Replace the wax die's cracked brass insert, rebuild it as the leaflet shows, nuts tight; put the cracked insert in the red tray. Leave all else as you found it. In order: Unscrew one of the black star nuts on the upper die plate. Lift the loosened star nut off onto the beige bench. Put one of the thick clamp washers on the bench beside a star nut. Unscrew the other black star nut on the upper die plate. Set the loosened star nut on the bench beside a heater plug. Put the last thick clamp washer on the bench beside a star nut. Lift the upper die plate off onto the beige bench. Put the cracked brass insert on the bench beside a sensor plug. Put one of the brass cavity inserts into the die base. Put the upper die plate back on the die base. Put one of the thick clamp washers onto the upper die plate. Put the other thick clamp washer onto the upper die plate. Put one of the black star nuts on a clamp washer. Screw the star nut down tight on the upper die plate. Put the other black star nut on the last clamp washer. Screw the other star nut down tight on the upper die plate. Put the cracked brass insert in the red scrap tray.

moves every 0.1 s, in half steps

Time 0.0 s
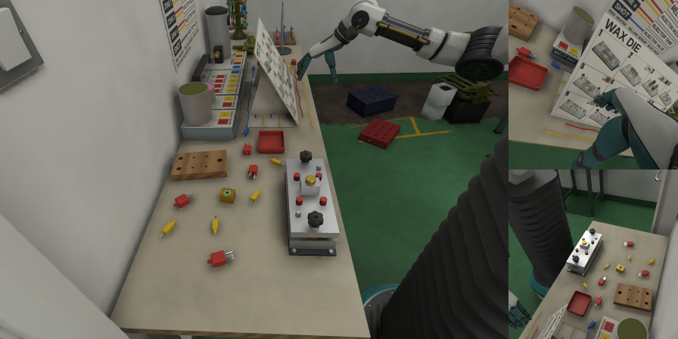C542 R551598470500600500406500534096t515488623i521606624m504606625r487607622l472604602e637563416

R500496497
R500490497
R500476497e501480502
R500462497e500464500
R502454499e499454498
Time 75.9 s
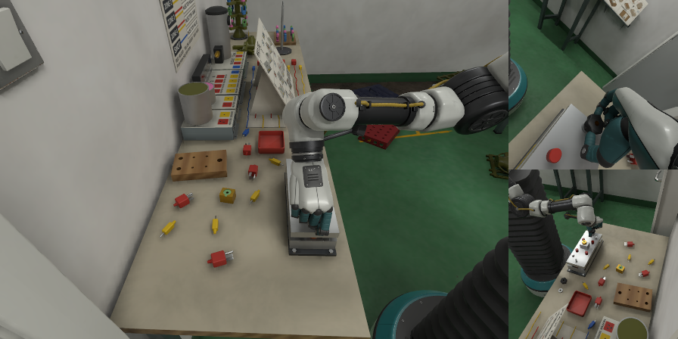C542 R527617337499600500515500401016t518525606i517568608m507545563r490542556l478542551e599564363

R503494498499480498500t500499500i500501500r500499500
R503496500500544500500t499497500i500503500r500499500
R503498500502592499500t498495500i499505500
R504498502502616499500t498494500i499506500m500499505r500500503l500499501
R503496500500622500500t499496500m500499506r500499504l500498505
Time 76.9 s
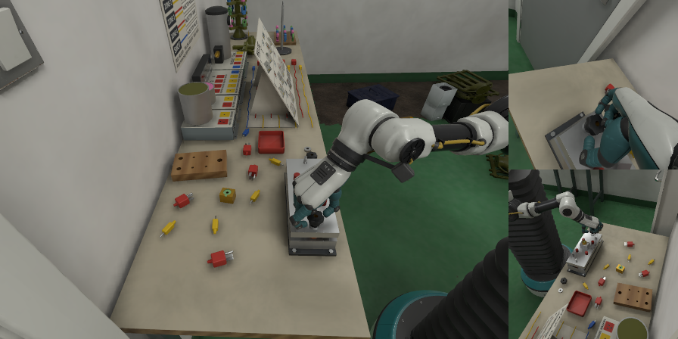C542 R528617338501600499407500464025t517519607i516575608m507544573r490540565l479540556e627578361

R503496500501620502500m500500501l500500502
R503498500503622500500
R502496499503624500500l500500502
R502496496503628500500t500504500i500495500
R502496496503632500500
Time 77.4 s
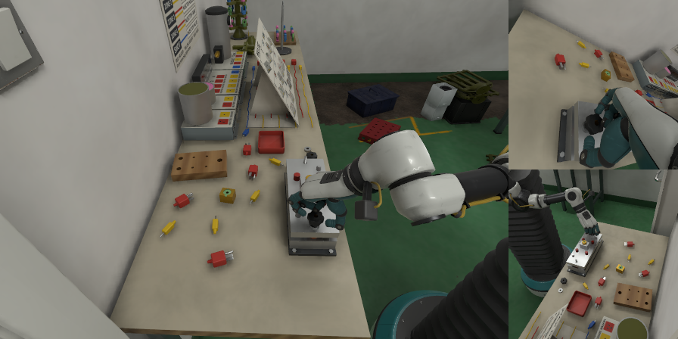C542 R529617338501600498420501560024t517520607i516574608m507544574r490540566l479540559e627579337

R500496497503634500500i500495500
R500496497503634500500i501495500
R502494499503618500500t500501500
R502492499503536500500t500503500i500500499
R503494500502442499500t501503500
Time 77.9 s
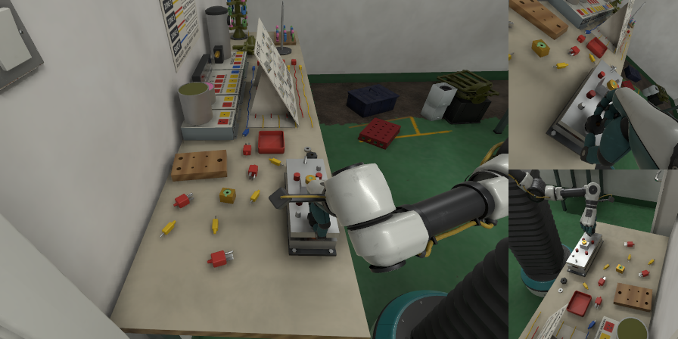C542 R528617337499600499497501600017t517524607i517569608m507544574r490540566l479540559e609569327

R507496499502382499500i500499499
R505494503501368502500t500502499i501494499r500500499l500500499
R501494502501368502500t500505497i502491497m500500497r500500497l500500497
R497496500501372502500t500508497i502488496
R497496500500374503500i502490496m500500497r500500497l501501497
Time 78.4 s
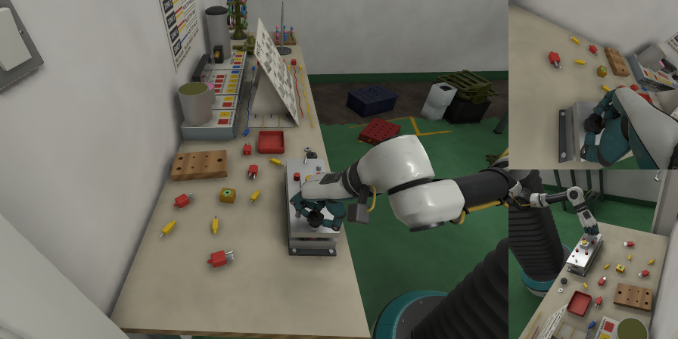C542 R528617338501600500413501549015t518526606i517568608m507544572r490540564l478540557e628579339

R499494498500378503500t500508497i501490496m500500497r500500497l501501498
R499494496500378503500m500500497r500500497l501501498
R499494496500382503500m500500497r500500497l500500498
R499494496498382501500m500500497r500500497l500500498
R499494496497382500500
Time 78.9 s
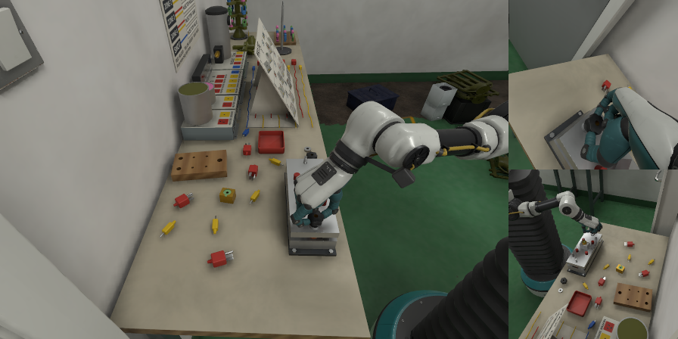C542 R528617338500600501412501453015t517526606i517567607m507544567r490540560l479541554e626578362

R499494496497378500500m500500497r500501497l500501498
R500494497497378500500
R502494496498380501500
R502494496500378500500m500501498r499501499l500501499
R502494496500380500500t500507498i501491497
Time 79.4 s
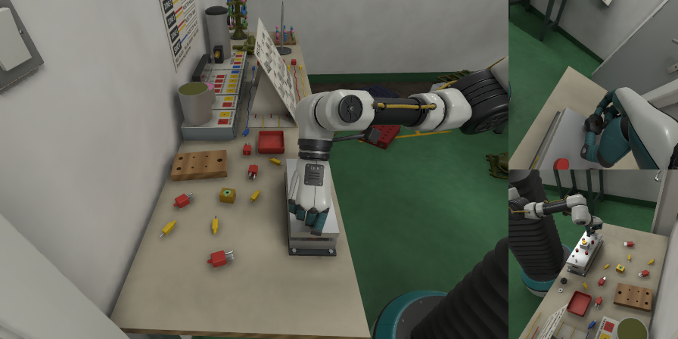C542 R527617337499600501493501400015t517526606i517567607m507544564r490541557l478542552e605567367

R503494495499418498500t500503499i500496499m500500499r500501500
R503494498499468498500t500499500i500501500m500499501r501499500l500499501
R503496500500534500500t499497500i500503500
R503496500501584502500t499495500i500505500
R504496502501614502500t499494501i499506500m500500504r500500503l501499502
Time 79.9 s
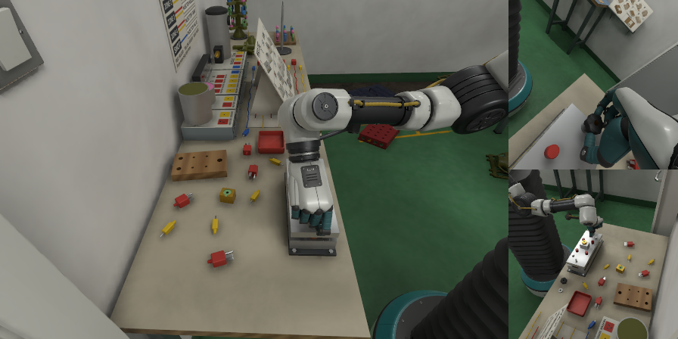C542 R527617337500600500504500400019t517523607i517570608m507544564r491541557l478541552e602566365

R503496500500622500500t499496500m500500506r500499504l501498503
R502498499498622501500m500500506r499500507l500499502
R502498499500624503500t500500499m500500506r499500505l501498503
R502496499500622503500l501498503
R502496499501620502500m500500503r500500502l501499503
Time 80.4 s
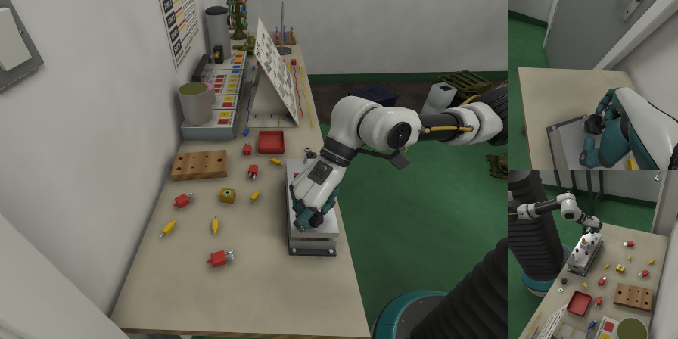C542 R528617338501600500417501444025t517519606i516575608m507543573r490540564l479538556e624577366

R502496499501616502500r500500502
R502496499501620502500
R503496500502622503500t500504500i501495500l500501502
R502496499504624502500t500505500
R503496498503628500500t500504500i501495500
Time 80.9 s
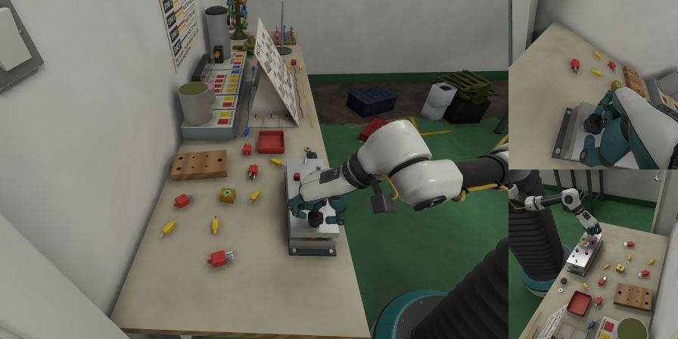C542 R528617338501600499408501538021t517522606i517571608m507543574r490540566l479539559e629580342

R502496496503630500500i500495500
R500494497503630500500i500499500
R502494499504594502500t501502500
R502494499504546502500t501503500
R504494499503512500500t500501499i500496498
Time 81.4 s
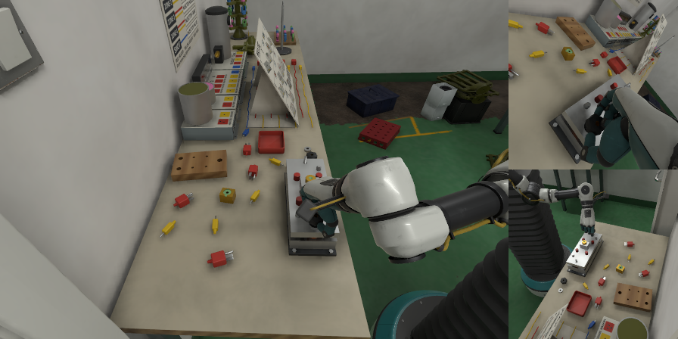C542 R528617337500600500467500594017t517524606i517570608m507543574r490540566l479539560e616574329

Rt500503499i501493498m500500497r500500497l500500497
hold
R502496499500482500500t500504499m500500497r500500497l501500497
R502496499500436500500t500503499m500500497r500500497l501501498
R500496500500394500500m500500497r500500497l501501498
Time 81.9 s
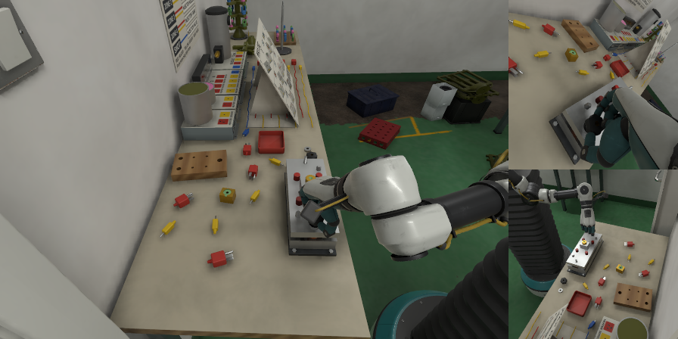C542 R528617338500600500453501588016t517525606i517568608m507544570r490540562l479539556e619575330

R501496502501376502500t500503499m500500497l500500498
R500496500500374503500t500505498i501494497m500500497r500500497l500500498
R500496500500374503500i501493497m500500497l500500498
R499496498500378500500t500507498i502491497m500500497r500501497l500501498
R500496497500382500500i502491497m500500497l500501498
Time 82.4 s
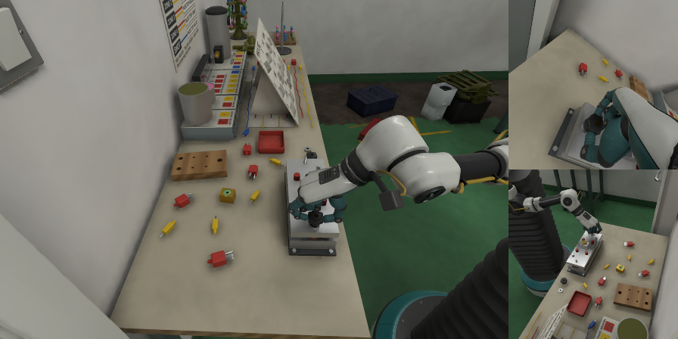C542 R528617338500600500400500504015t518525606i517568608m507544565r490540559l479540553e630580350

R500496497500382500500t500508497i502490496m500501498
R500496497498382501500m500501498r500501499l500501499
R500496497497382500500m500501499l500501499
R500496497499380498500
R500496497499380498500r499501499
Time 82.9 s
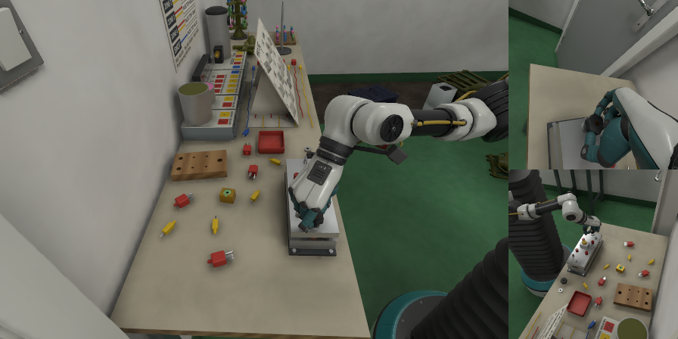C542 R528617338499600501442500419015t517526606i518567608m507545563r490542557l478542551e618573369

R502496496499378498500
R502496496499378498500
R502494496500390497500t500505499i501493498
R502494496499432496500t500501500i500498500
R503494498500486497500t500499500i500501500
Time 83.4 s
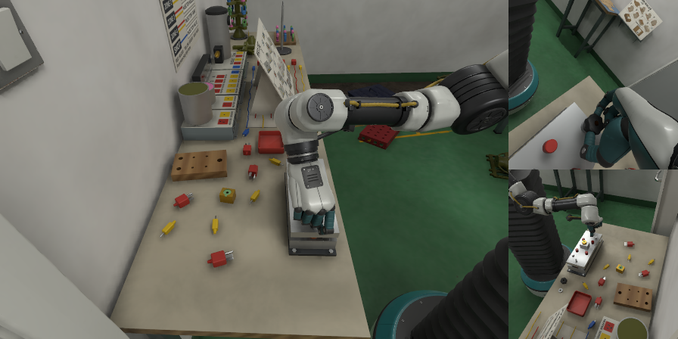C542 R527617337499600500527500404016t518525607i518568608m507545563r490542556l478542551e597563361

R503496500499550498500t499497499i500503499
R504498502502594499500t498494500i499506499m500500501r500500501
R507498502500616497500t498494501i499507500m500499505r500500502l500500503
R506496501500622500500t499497500i499504500m500499506r500498506l501498505
R504496499498622501500m500500506r500499504l501497505
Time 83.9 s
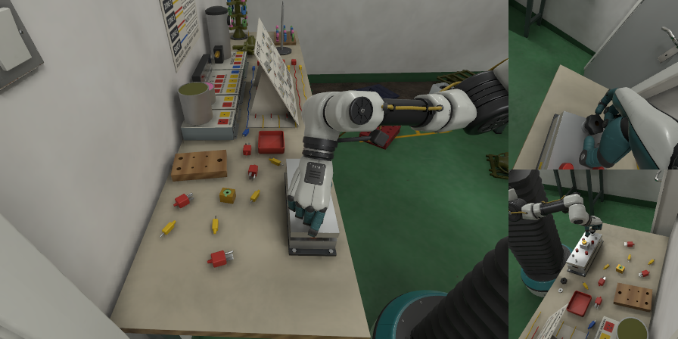C542 R528617338500600501460501408026t517519607i517575608m507544567r490542559l478541553e613571370

R502498499498624501500m500500506l501498505
R502498499500622500500m500500505r500500502l500500503
R502498499500618500500l500500502
R502498499501618502500m500500502r500500502l500500502
R503500500503620500500r500500502
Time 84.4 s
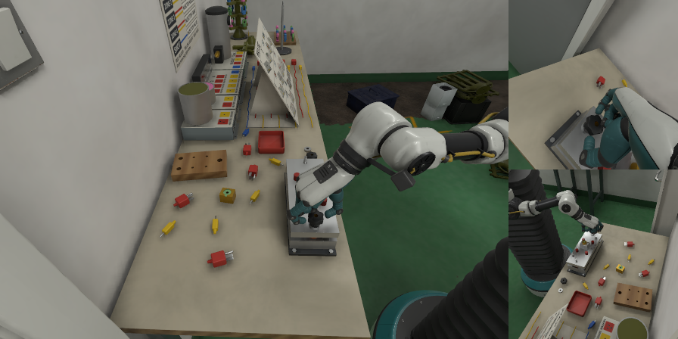C542 R528616338500600499401500484025t517519606i516575607m507544574r490541563l478539558e630580355

R504500499502622499500t500504500i500495500r500499503
R503498498502626499500
R503498498502628499500t500504500
R500496497504630499500i500495500
R502496499504610499500i500500501
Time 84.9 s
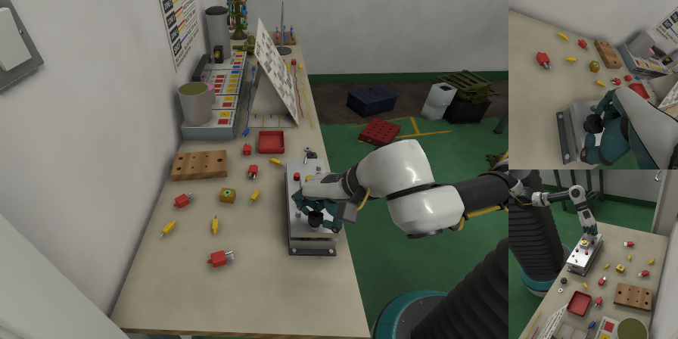C542 R529617338500600498436501577018t517523606i517570607m507544574r490540566l478539560e623577333

R500494497503528500500t501503500i500501500
R503498500502438499500t500500499i500498499
R504498502502384499500t500504499i501493498m500500498r500501498l501500498
R502494503501372502500t500507498i501490497m500500497r500500497
R500494500501374502500m500500497l501500497
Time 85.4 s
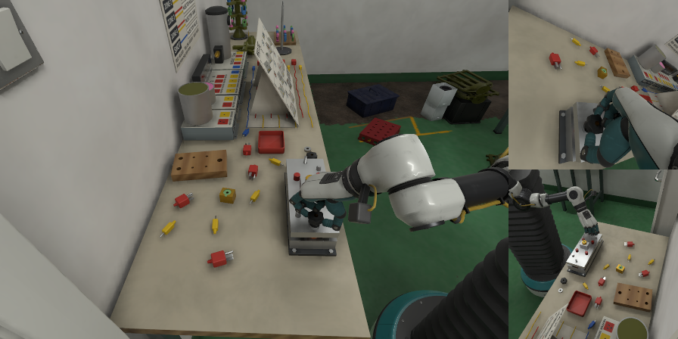C542 R528617338501600500412501548016t517525606i517568608m507544572r490540564l479539558e628579339

R499496498501376502500t501509497i502490496m500500497r500500497
R500496497500380500500m500500497r500500497l501500498
R500494497498380501500m500500497l501500498
R500494497497382500500m500500497r500500497l500500498
R500496497497380500500m500500497l500500498
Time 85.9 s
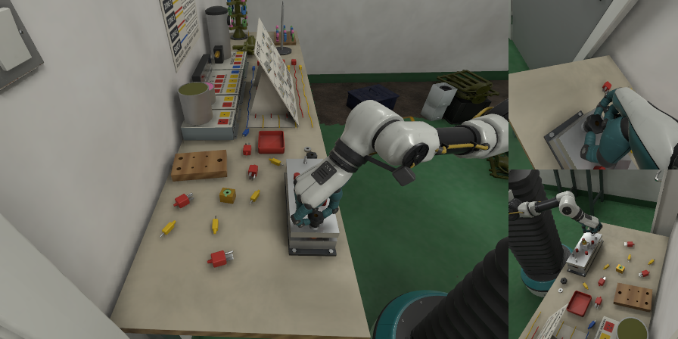C542 R528617338500600501413500451015t518526606i517568608m507544568r490540560l479539555e626577363

R500496497499380498500
R502494496500376500500m500500497r500501498l500501498
R502494496499376498500
R502494496499378498500
R502494496499386498500t500507498i501492497m500501499r500501499l500501499
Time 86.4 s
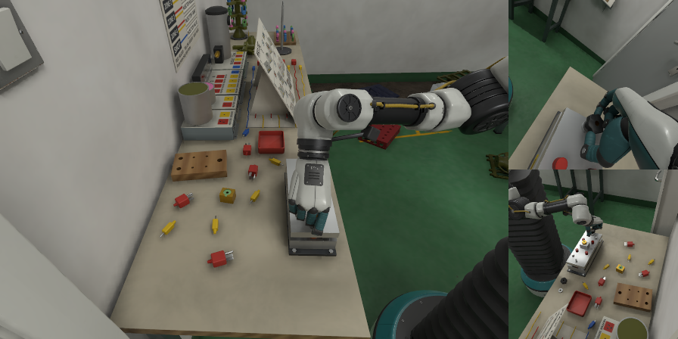C542 R527617337500600501495501400015t518526606i517568608m507544564r490541558l478540552e605567366

R502494496497422500500t500502499i500497499r499500500l501500500
R503494498499472498500t500499500i500501500m500500501r500500501l500500501
R503496500500538500500t499497500i500503500r500499501l500499501
R503496500501588502500t499495501i500505500
R504496502500616500500t498494501i499506500m500499504r500500502l500500502
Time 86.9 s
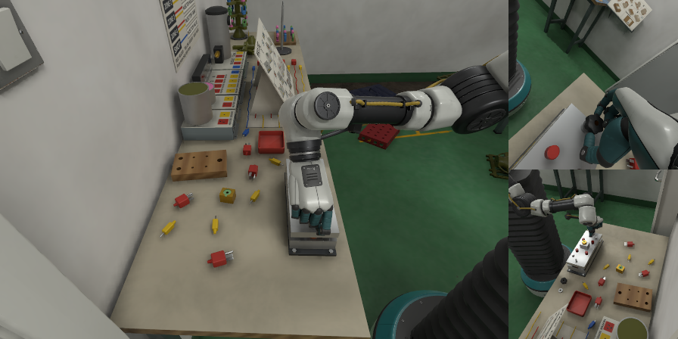C542 R527617337500600500503500400020t518523607i517571608m507544565r490540558l478540553e603566366

R503496500500622500500t499496500m500500506r500500504l500500503
R502496499498624501500m500500506r500499504l500500503
R503498498498624501500t500500499i500500499m500500505l500500503
R502496499500622503500i500499500m500500504r500500502
R502496499501620502500r500500502
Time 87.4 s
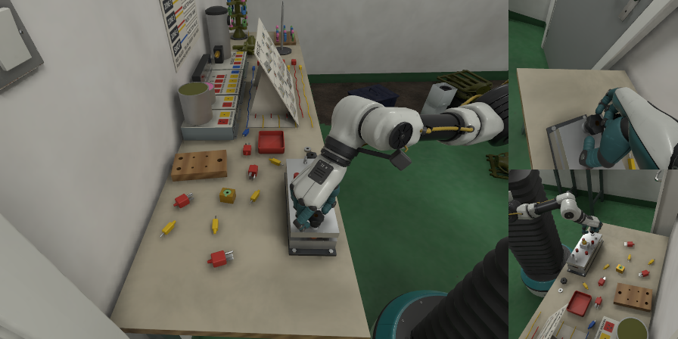C542 R528617338501600500417500445025t517519606i516575607m507543573r490539563l478540557e625577365

R502496499501618502500l501500501
R502496499501620502500r500500502
R503498500503622500500t500505500i501495500r500501502l501499502
R503496498503624500500
R503496498503626500500t500504500i500495500
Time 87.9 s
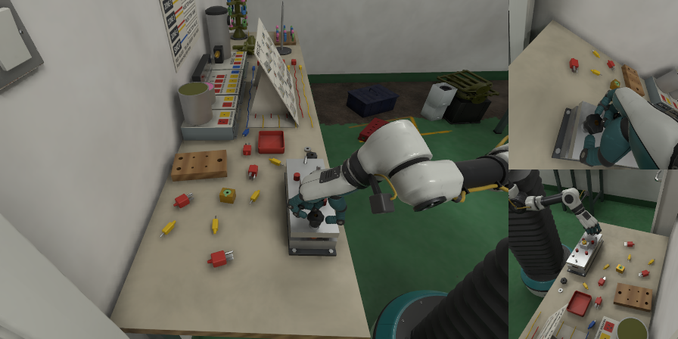C542 R529617338501600499408501539020t517522606i517571608m507544574r490540566l479539559e629580342

R502496496503632500500i500495500
R500494497504622502500t501502500i500499500
R500494497504544502500t501503500
R502494499503452500500t500501500i500499499
R502496503502388499500t500501499i501494498m500500499r500500499l500500499
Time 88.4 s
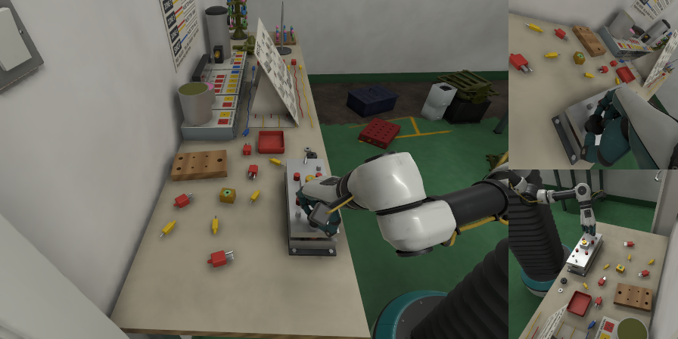C542 R528617337501600499443501582017t517525606i517570608m507544574r490540566l479539560e622576332

R502494503501372502500t500504498i502491497m500500497r500500497l500500497
R500494500500374503500t500508497i502489496
R499496498500378503500m500500497r500500497
R500494497498378501500t500509498i502489496m500500497r500500497l501501498
R500494497498380501500m500500497l501501498
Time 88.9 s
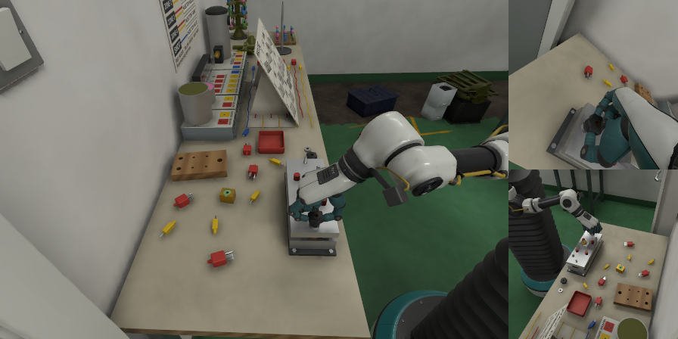C542 R528617338501600501400501492015t517525606i518567608m507544570r490540562l479540556e630580353

R500494497498382501500m500500497r500500497l501501498
R500496497498382501500t501509497i501490496m500500497r500500497l500500498
R500496497497378500500
R500496497499380498500m500500497r500501497l500500498
R500494497499378498500
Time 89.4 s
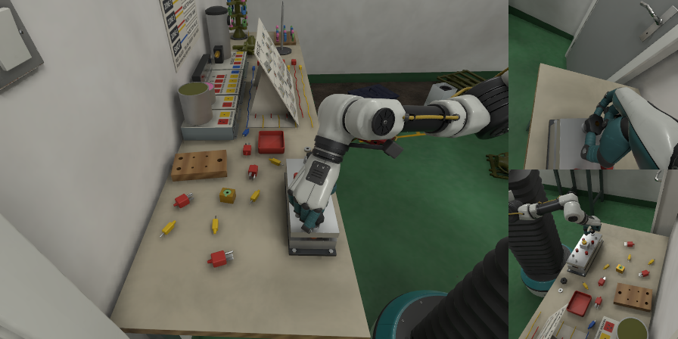C542 R528617338500600501452501412015t517526606i517567608m507544566r491540558l479540553e615572370

R500494497499378498500
R502494496497380500500m500501498r499501499l500501499
R502494496497412500500
R502492496499454498500
R503494498r500502499l500501499
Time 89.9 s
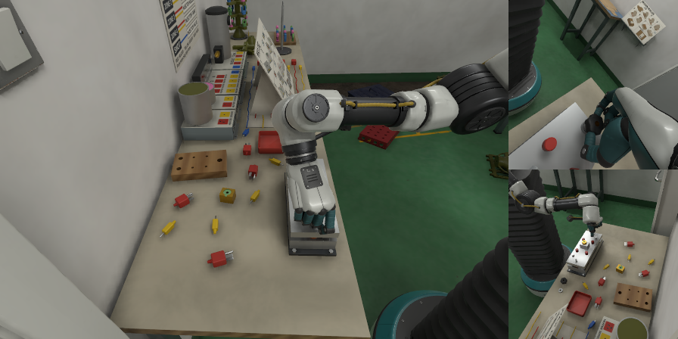C542 R527617337500600500529500404015t517525606i517567608m507545563r490541557l478541552e596562360

R504494499500498500500
hold
hold
hold
hold
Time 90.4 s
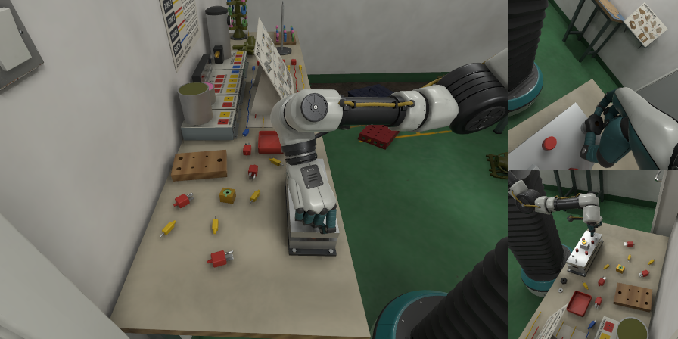C542 R528616337500600500530500405015t517526606i517567608m507545563r490543556l478542551e596562360

R502494499
R502492499
R502488499
R502488499
R503486500
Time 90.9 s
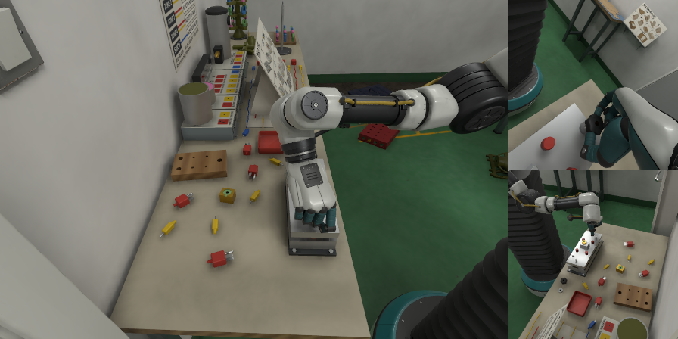C542 R527615337500600500530500405015t517526606i517567608m507545563r490543556l478542551e595562360

R503486500
R504488499
R503492498
hold
hold
hold
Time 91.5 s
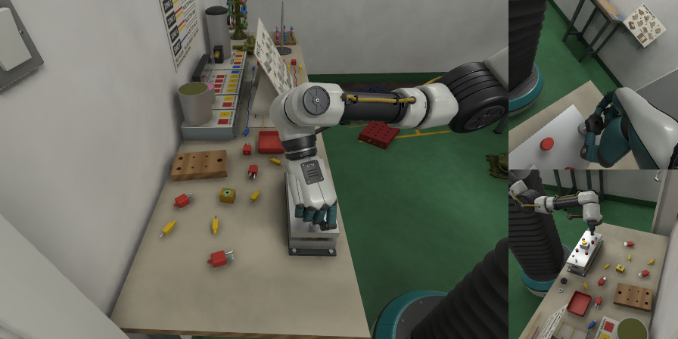C542 R527614337500600500530500405015t517526606i517567608m507545563r490543556l478542551e596562361

hold
hold
R504496499
hold
hold
R503496500
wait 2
R502494499500502500500
R497488500500508500500
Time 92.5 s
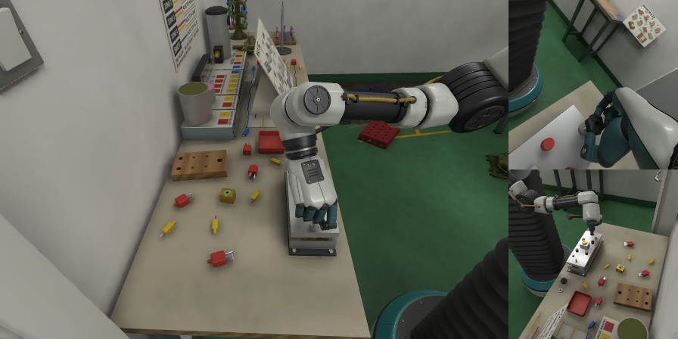C542 R528613337500600500529500404015t517526606i517567608m507545563r490543556l478542551e596562361

R482482504500522500500
R465478507500538500500
R443482512500558500500
R430492514501570502500
R421506516501578502500
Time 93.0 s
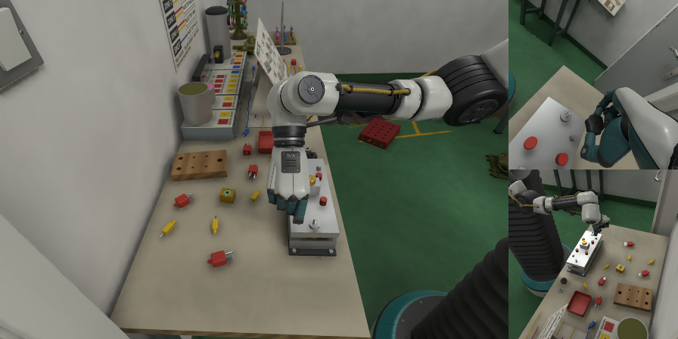C542 R516611340500600500488500401015t517526606i517567608m507545563r490543556l478542551e594560364

R421518513501580502500
R426532513501582502500
R436544512500582503500
R447556511500580503500
R461566508500578503500
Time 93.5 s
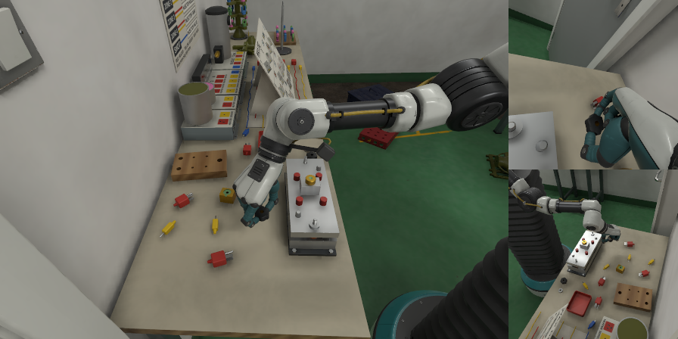C542 R499621344501600499429500430015t517526606i517567608m507545563r490543556l478542551e593560359

R477570503502566503500
R490566500502548503500
R497554500502528503500
R500542500501514502500
R502526499
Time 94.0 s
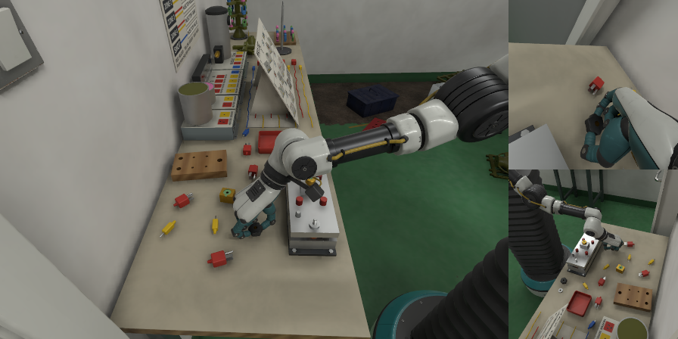C542 R496636344500600500411500455015t517526606i517567608m507545563r490543556l478542551e592560352

R503514498t500507497i501493498
R503502498t500502499i500497499
Rt500499500i500501500
Rt500496500i500503499
Rt499494500i500504499
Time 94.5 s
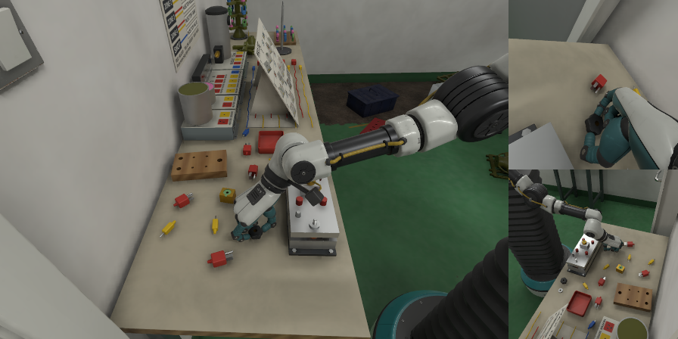C542 R496637344500600500411500455019t517523607i517570608m507545563r490543556l478542551e591559351

Rt497491501i499508499m500499505r500498504l501498502
Rt499494500m500499506r500499503l500499503
Rt500498500i499504500m500500506r500498507l501498506
Rm500500506r500500504l500499503
Rm500500505r500499503
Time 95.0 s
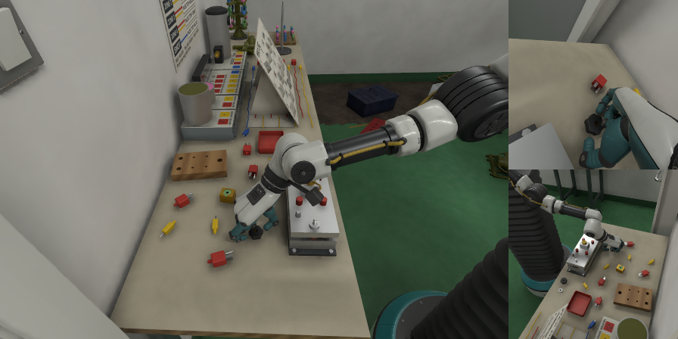C542 R496637344500600500411500455028t516517607i516577608m507544571r490541562l478540556e591559351

Rm500499504r500500502l500499503
Rl501499503
Rr500500502
Rr500500502l500500502
R503490500
R504476499r500499501
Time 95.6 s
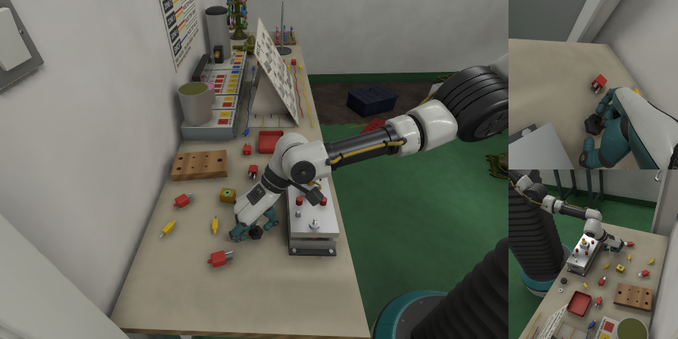C542 R496637344500600500411500455028t516517607i516577608m507543574r490541565l478539560e591559351

R507454499t500505500i500495500
R513426497
R526410495t500505500i500495500
R543406489498500501500t500500499i500499499l501500499
R559412487t500499500i500499500l501500500
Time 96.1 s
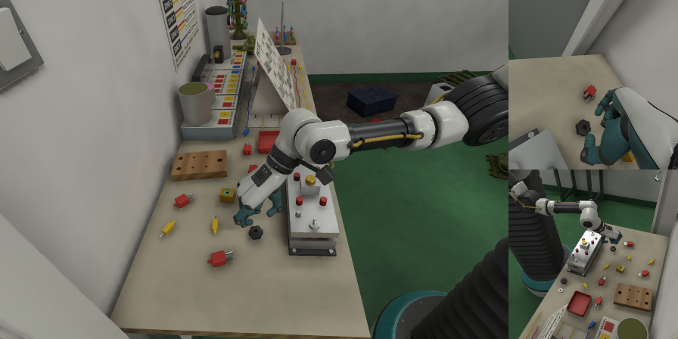C542 R501621343499600500411499455020t516522607i517572607m507543574r490540566l478539560e601567357

R580428485498500501500t500498500i500499500
R604446480t500502499i501495499m500500499r500501499l500500499
R612482478t500501500i500499500m500500501r500501500l500501500
R601516479t500504499i500497499m500500499r500500499l500500499
R574546485500500500500t500501501i499502501m499500501r500500501l500500501
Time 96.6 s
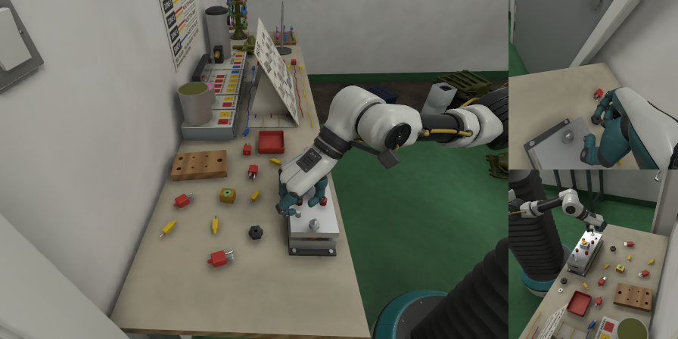C542 R523612339498600499411498455018t516523606i517569607m507543574r490541565l479539559e622576364

R541556491t501503501i500497501
R516548495t501507501i500496501
R503532498t501504500
R500514497t501503500i501495500
Rt500501500i500496500
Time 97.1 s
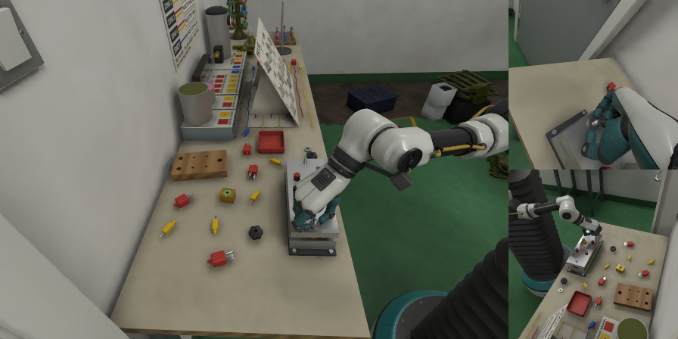C542 R528622338498600499411498455010t517528607i517565608m506543574r490540566l479539560e628578363

Rt500502500
R502500499t500498499i500499499
Rt500501498i501496498m500500499r500500499l500500498
Rt500504498i501494497m501500497r500500497l501500497
Ri501493497
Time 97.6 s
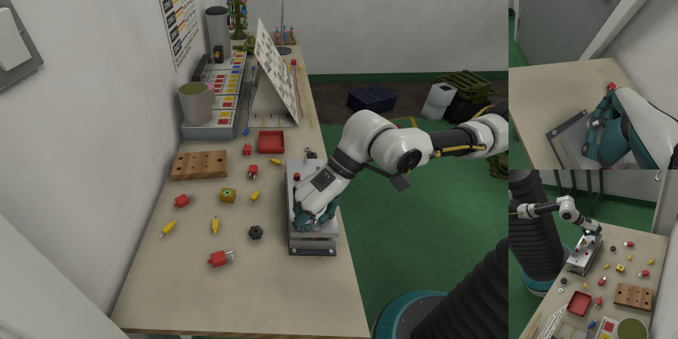C542 R528622338498600499411498455009t517529605i518563607m506543573r490540565l479539558e628578363

Rt501506498i501493497m500500497r500500497l501501497
Rm500500497r500500497
R502496499i501492497m500500497l500500498
R502492499m500500497r500500497l500500498
R502486499i501492497m500500497l500500498
